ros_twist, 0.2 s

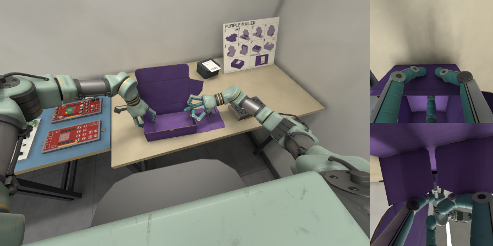R 535 -124 88, 8 95 -31, -76 26 59, 10, tips 0 0 147, 17 10 109, -17 9 108. L 541 92 48, 0 -9 -100, 88 47 -5, 33, tips 0 18 146, 17 -11 146, -31 -18 147. Base. Head -13 55. Camera 95 -15 628, 55 -13 -82, -22 -98 0

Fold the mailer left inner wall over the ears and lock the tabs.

right_twist: {linear: {x: 0.000, y: -0.002, z: 0.000}, angular: {x: 0.00, y: 0.00, z: 0.00}}
right_gripper: {position: 0.014}
right_thumb: {thumb_x: 0.000, thumb_y: 0.000, thumb_z: 0.000}
right_index: {index_x: 0.000, index_y: -0.001, index_z: -0.005}
right_middle: {middle_x: 0.000, middle_y: 0.000, middle_z: 0.000}
left_twist: {linear: {x: -0.001, y: 0.002, z: 0.002}, angular: {x: 0.00, y: 0.00, z: 0.00}}
left_gripper: {position: 0.025}
left_thumb: {thumb_x: 0.000, thumb_y: 0.016, thumb_z: -0.002}
left_index: {index_x: 0.007, index_y: 0.001, index_z: -0.007}
left_middle: {middle_x: 0.000, middle_y: 0.000, middle_z: 0.000}
cmd_vel: {linear: {x: 0.000, y: 0.000}, angular: {z: 0.00}}
head: {pan: 0.00, tilt: 0.00}
